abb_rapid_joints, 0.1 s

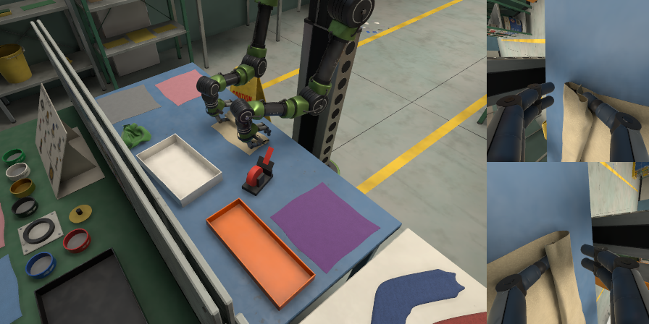R joints -17 13 93 -2 -113 -162, 411 -99 37, -72 -3 -69, -69 7 72, 39, tips 0 -29 146, 12 28 147, -12 27 147. L joints -10 10 97 3 -113 -168, 403 134 37, -72 -3 -69, 69 -1 -72, 41, tips 0 30 146, 12 -28 147, -12 -28 147. Torso joints 598. Base. Camera 1062 915 944, -40 -57 -72, -80 60 -3
T_ROB_R: MoveAbsJ [-16.9,13.1,93.2,-2.1,-113.3,-162.2], vmax, fine, tool0;
T_ROB_R: g_MoveTo 39.0;
T_ROB_R: Set_thumb [0.0,-28.6,145.8];
T_ROB_R: Set_index [11.5,27.6,146.7];
T_ROB_R: Set_middle [-11.5,27.4,146.8];
T_ROB_L: MoveAbsJ [-10.3,10.1,97.4,3.3,-113.2,-167.9], vmax, fine, tool0;
T_ROB_L: g_MoveTo 41.1;
T_ROB_L: Set_thumb [0.0,29.9,145.6];
T_ROB_L: Set_index [11.5,-28.3,147.1];
T_ROB_L: Set_middle [-11.5,-28.3,146.7];
Set_torso [597.7];
Set_base [0.0,0.0,0.0];

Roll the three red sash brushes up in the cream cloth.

T_ROB_R: MoveAbsJ [-16.4,12.9,93.6,-2.1,-113.4,-162.7], vmax, fine, tool0;
T_ROB_R: g_MoveTo 39.3;
T_ROB_R: Set_thumb [0.0,-28.8,145.7];
T_ROB_R: Set_middle [-11.5,27.7,146.7];
T_ROB_L: MoveAbsJ [-9.5,9.8,97.9,3.5,-113.0,-168.4], vmax, fine, tool0;
T_ROB_L: g_MoveTo 41.3;
T_ROB_L: Set_thumb [0.0,29.6,145.6];
T_ROB_L: Set_index [11.5,-27.8,147.0];
T_ROB_L: Set_middle [-11.5,-27.8,146.7];
Set_base [0.0,0.2,0.0];
